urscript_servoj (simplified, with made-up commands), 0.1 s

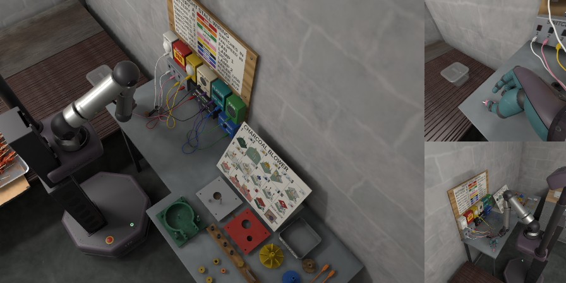R joints 14 58 16 131 -53 -44 34, 362 182 44, -22 57 -79, 93 37 1, 10, tips 14 29 124, 15 64 125, 7 44 74, -10 40 66, -21 39 60. Torso joints 754. Base. Camera 27 -1000 1634, 32 39 -87, 79 -61 1
servoj([0.2501, 1.0082, 0.2712, 2.2918, -0.9292, -0.7664, 0.5880])
rq_move(229)
set_thumb([0.014, 0.029, 0.124])
set_index([0.015, 0.064, 0.125])
set_middle([0.007, 0.044, 0.074])
set_ring([-0.010, 0.040, 0.066])
set_little([-0.021, 0.039, 0.060])
set_torso([0.754])
set_base([0.000, 0.000, 0.0000])

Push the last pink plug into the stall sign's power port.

servoj([0.2591, 1.0109, 0.2706, 2.2842, -0.9743, -0.7541, 0.6014])
set_thumb([0.015, 0.028, 0.124])
set_index([0.015, 0.065, 0.125])
